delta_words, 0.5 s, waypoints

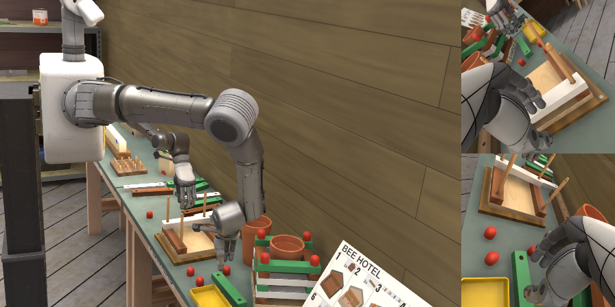R 25 812 1342, 0 100 0, 8 0 100, 35, tips 14 25 134, 25 76 135, 6 76 135, -11 77 131. L -131 808 1740, 1 100 0, -42 0 91, 35, tips 14 -25 135, 25 -76 136, 7 -77 135, -11 -78 131. Camera 926, 2 33 94, 100 -7 0

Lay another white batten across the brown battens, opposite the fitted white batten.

R right 0 close 1t500500499i500500500m500500500r500500500 L right 28 down 35 away 104 ccw 5 open 1t500500500i500499500m500500500r500500500
